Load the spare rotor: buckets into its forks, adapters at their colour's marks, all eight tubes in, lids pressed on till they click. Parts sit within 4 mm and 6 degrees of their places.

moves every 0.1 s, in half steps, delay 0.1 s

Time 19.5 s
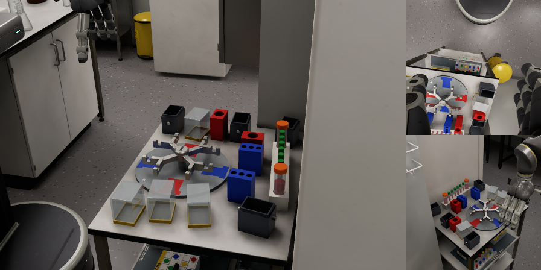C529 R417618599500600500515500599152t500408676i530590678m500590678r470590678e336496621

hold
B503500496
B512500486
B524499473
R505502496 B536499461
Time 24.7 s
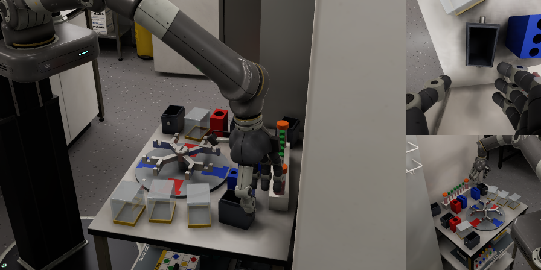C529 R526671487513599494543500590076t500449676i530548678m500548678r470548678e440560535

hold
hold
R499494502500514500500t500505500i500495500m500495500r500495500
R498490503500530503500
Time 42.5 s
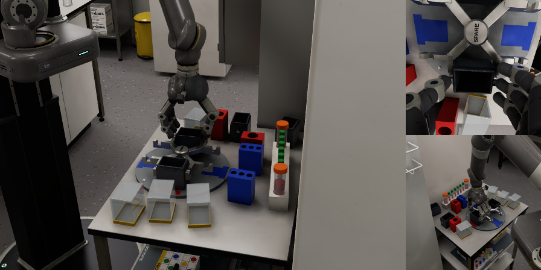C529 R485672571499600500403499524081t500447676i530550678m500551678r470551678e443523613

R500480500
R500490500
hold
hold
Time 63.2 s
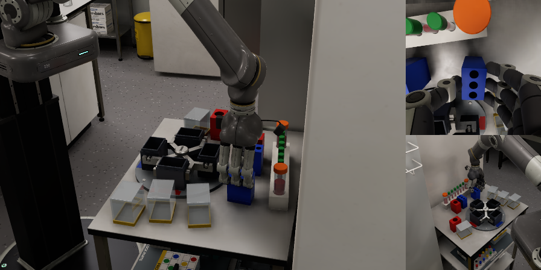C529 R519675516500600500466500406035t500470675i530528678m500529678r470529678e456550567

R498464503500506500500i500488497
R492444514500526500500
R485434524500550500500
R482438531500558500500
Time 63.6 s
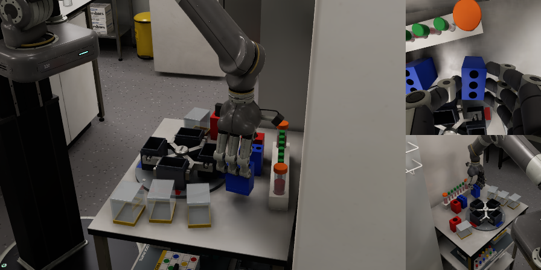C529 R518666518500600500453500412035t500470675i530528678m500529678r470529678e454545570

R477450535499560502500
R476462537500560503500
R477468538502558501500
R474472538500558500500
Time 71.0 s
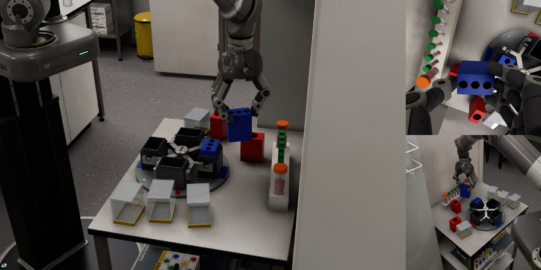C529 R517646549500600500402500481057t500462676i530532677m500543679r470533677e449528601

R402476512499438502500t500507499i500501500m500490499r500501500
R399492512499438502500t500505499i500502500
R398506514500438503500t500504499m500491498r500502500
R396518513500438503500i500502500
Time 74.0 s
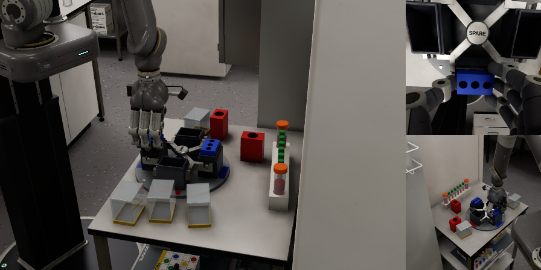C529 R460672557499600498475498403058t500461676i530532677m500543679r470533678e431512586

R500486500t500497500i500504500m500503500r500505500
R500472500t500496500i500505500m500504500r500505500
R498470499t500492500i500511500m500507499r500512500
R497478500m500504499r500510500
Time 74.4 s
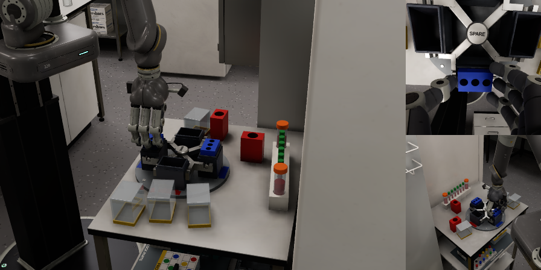C529 R460668557499600498475498403064t500458676i530536677m500546679r470537678e429510587

R500488500m500500499r500507500
Rm500496500
hold
hold
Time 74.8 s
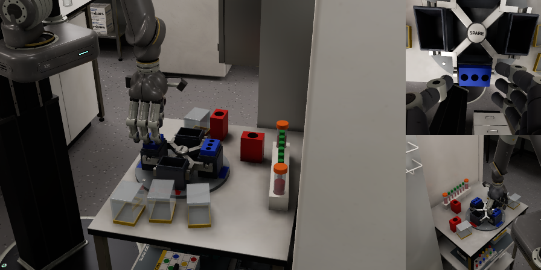C529 R460665557499600498475498403073t500452676i530545677m500549678r470546678e427508589

R528492503t500509500i500492501m500493500r500492501
R562486506t500501500i500500501m500499500r500500501
R594490510t500504500i500498500m500498500r500498500
R618498512t500503500i500497500m500497500r500497500
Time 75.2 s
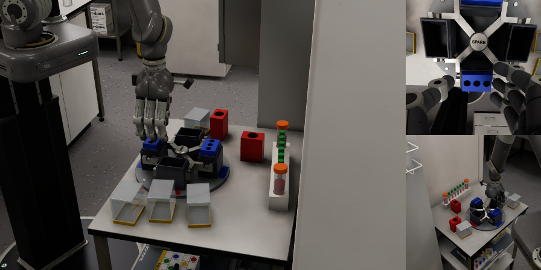C529 R466664558499600498475498403064t500456676i530541678m500543678r470543678e428509591

R628502512501500498500t500505500i500495500m500495500r500495500
R628506512t500505500i500495500m500495500r500495500
R627508514501502498500t500505500i500495500m500495500r500495500
R628510512t500502500i500499500m500499500r500499500
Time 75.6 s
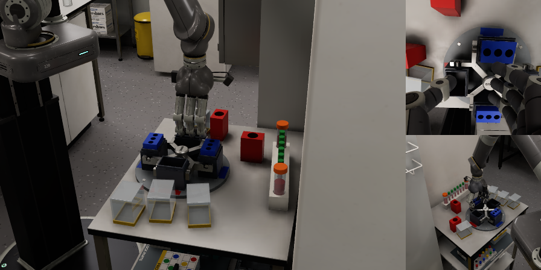C529 R494664560499600499475499403058t500459676i530538678m500540678r470540678e441519595

R628514512t500506499i500497499m500497499r500497499
R621516512t500502500i500499500m500499500r500499500
R593518509502500497500t500505499i500497500m500497500r500497500
R561518505t500501500i500500501m500499500r500499500
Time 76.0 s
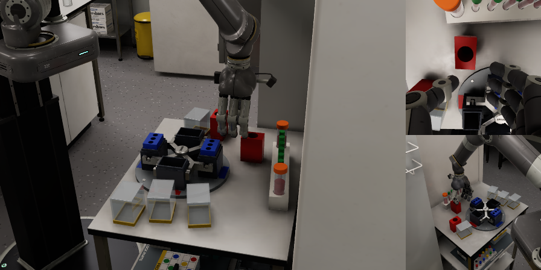C529 R524667564498600500474499403050t500463676i530535678m500537678r470537678e456538597

R528510499t500499500m500499500r500499500
R508502499500500497500i500501500
hold
R497498500
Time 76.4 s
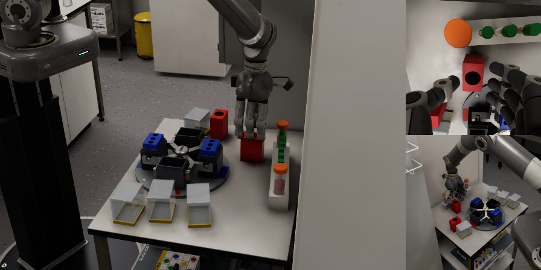C529 R530669564499600500474500403049t500464675i530535678m500536678r470535678e458542596

R498502499
R500514500
R502526501
R502526501
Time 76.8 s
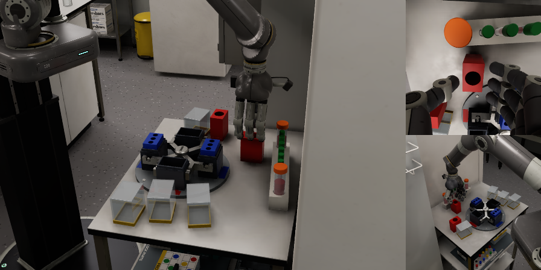C529 R530670564500600500474500403049t500463675i530535678m500536678r470535678e458542596

R499522502
hold
R498502499
hold
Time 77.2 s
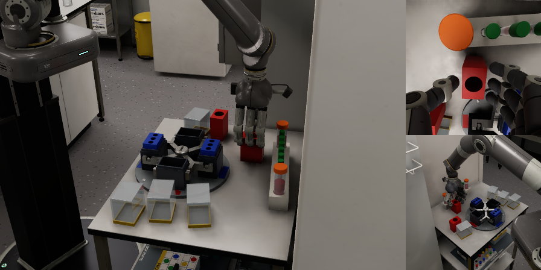C529 R530675565500600500474500403049t500463675i530535678m500536678r470535678e459545596

R500500500
Rt500503500i500496500m500496500r500496500
Rt500511500i500488500m500488500r500488500
R500502500i500488500r500488500
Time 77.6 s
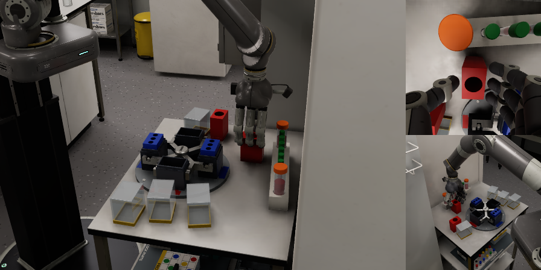C529 R530675564500600500474500403046t500464675i530534678m500534678r470534678e459545596

Rt500504500i500498500m500498500r500498500
Rt500504498i500500499m500501499r500500499
Rt500512496i500496498m500497498r500496498
Rt500519493i500491497m500491497r500491497
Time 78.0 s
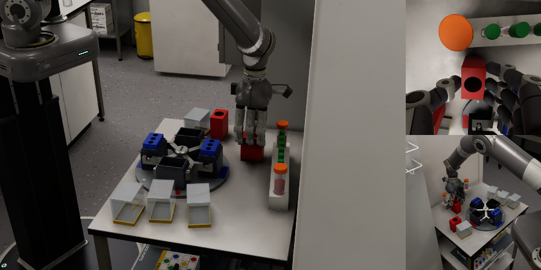C529 R530675565500600500474500403038t500469676i530529678m500530678r470529678e459545596

Ri500490497r500490497
Rt500519494i500488497m500489497r500488497
R498492499
R497476500
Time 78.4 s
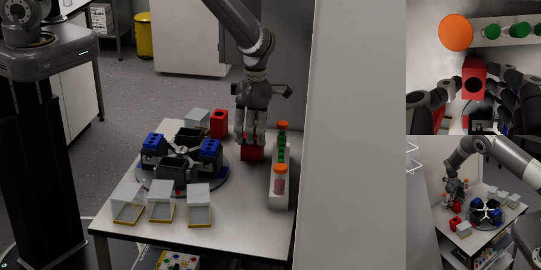C529 R530675564500600500474500403035t500470675i530529678m500529677r470529678e460545596

R482452504
R452434507
R427428511
R412436512
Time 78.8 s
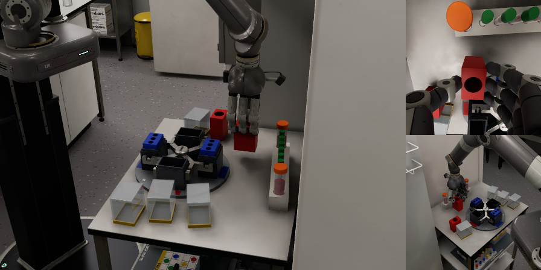C529 R523664566500600500474500403035t500470675i530528678m500529677r470528678e454536597

R406448513499498502500
R403456513
R399464515
R397472516
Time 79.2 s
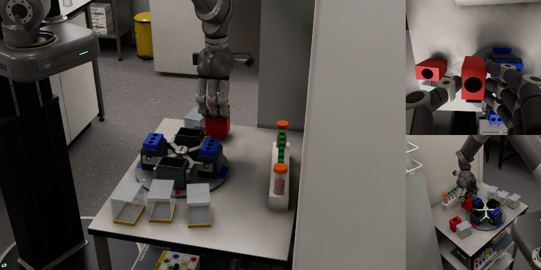C529 R502653569501600499475500403035t500470675i530528678m500529677r470528678e439518600

R412488512
R438510509498500503500
R468518503
R489510502500500503500
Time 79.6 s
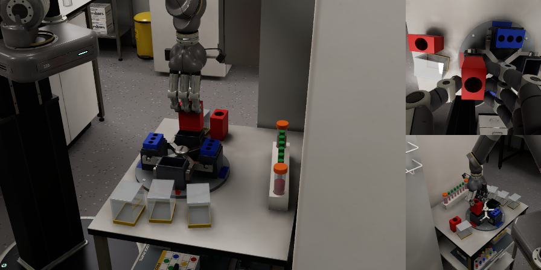C529 R485652571500600498475498403035t500470675i530528678m500529677r470528678e428508602

hold
hold
hold
R500510500
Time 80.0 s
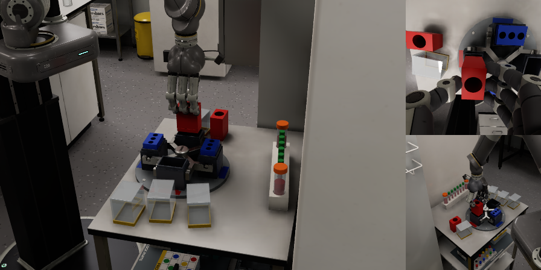C529 R485653571500600499475499403035t500470675i530528678m500529677r470528678e428509602

R498524499503500500500
R498540499
R498552499
R500558500
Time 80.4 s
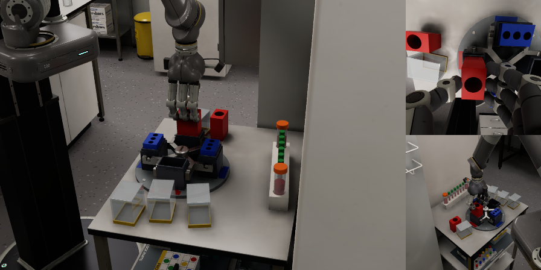C529 R485662571499600500475500403035t500470675i530528678m500529677r470528678e434513600

R500556500
R500540500
R500522500
R499508502
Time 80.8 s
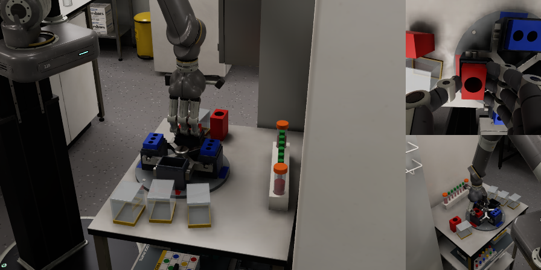C529 R485671571499600500475500403035t500470675i530528678m500529677r470528678e439518598

R500502500
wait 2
R500500500t500514496i500492498m500492499r500492498
R500502500t500505499i500497500m500497500r500497500
Rt500499500i500501500m500501500r500501500
R500500500t500498500i500502500m500502500r500502500
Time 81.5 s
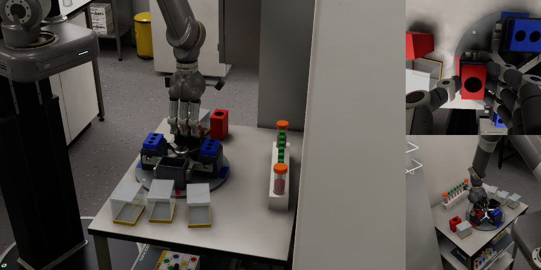C529 R485672571500600500475500403038t500468675i530529678m500530678r470529678e440518598

R500496500t500497500i500503500m500504500r500503500
R500488500t500496500i500504500m500504500r500504500
R504470505t500487500i500512500m500512500r500512500
R513456517500502500500t500486500i500514500m500514500r500514500
R539462551500504500500
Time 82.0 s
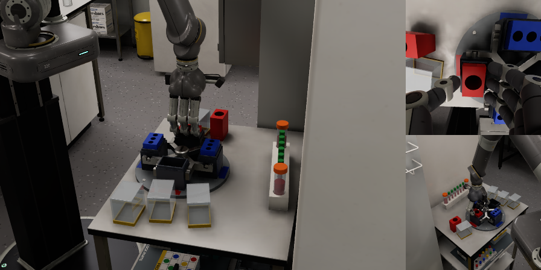C529 R485668572500600500475500403048t500464675i530534678m500535678r470535678e438517599

R567480584500506500500t500493500
R580506601499506502500i500503500r500503500
R576522599500506500500
R557530574
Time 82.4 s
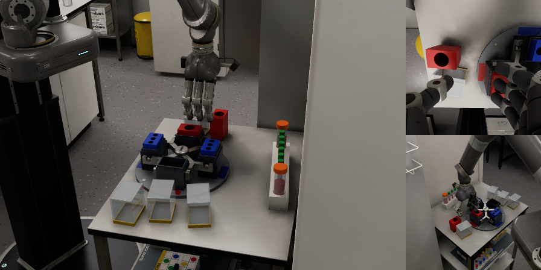C529 R498664588500600500471500404069t500453675i530545678m500546678r470545678e439518610

R536528546501504498500
R516516522
R504504505
hold
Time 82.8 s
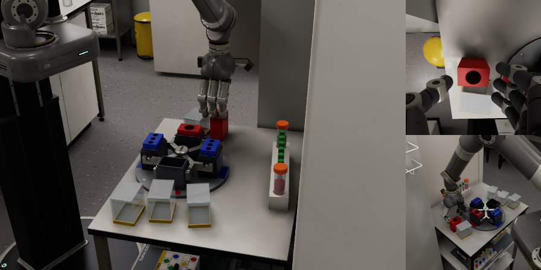C529 R507669599500600500468500405070t500452675i530546678m500546678r470546678e445525617

hold
hold
R500500500
R500508500
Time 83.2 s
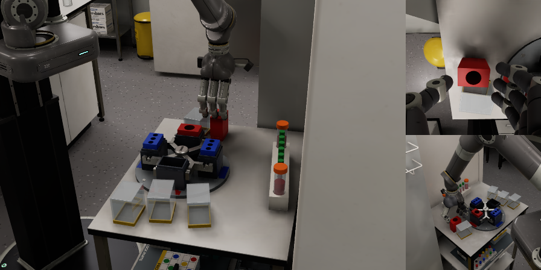C529 R507669599500600500468500405070t500452675i530546678m500546678r470546678e445525617

R501520498
R501526498
R500524500
R500516500
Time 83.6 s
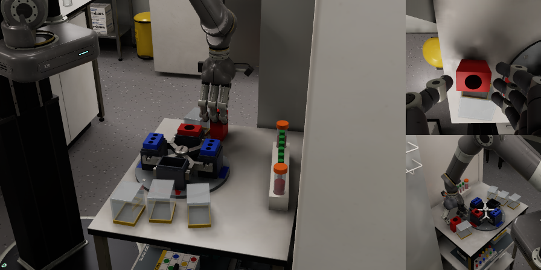C529 R507674599500600500468500405070t500452675i530546678m500546678r470546678e447528616

R500508500
hold
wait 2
Rt500508500i500492500m500492500r500492500
Rt500502500i500499500m500499500r500499500
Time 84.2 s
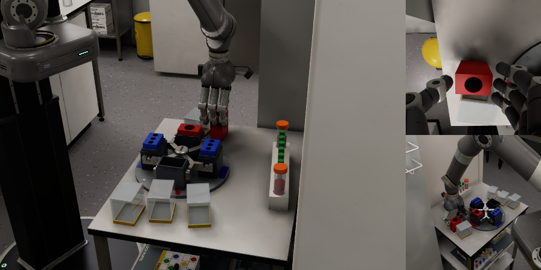C529 R507675599500600500468500405070t500452675i530546678m500546678r470546678e448529616

R498502499t500506500i500497500m500497500r500497500
Rt500505500i500495500m500495500r500495500
R500500500i500495500m500495500r500495500
Rt500499500i500495500m500499500r500495500
